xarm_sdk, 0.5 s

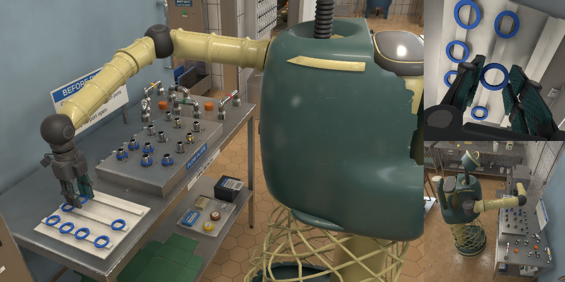R 705 248 79, 0 0 -100, -19 -98 0, 38. Base. Camera 51 925 750, 27 -81 -51, -96 -28 -6
arm.set_servo_cartesian([705.5, 247.7, 78.8, -180.0, 0.3, -11.0])
arm.set_gripper_position(290)
base.move(0.0, 0.0, 0.0)

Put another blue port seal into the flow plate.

arm.set_servo_cartesian([662.2, 167.9, 128.0, -180.1, 0.4, -11.0])
arm.set_gripper_position(268)
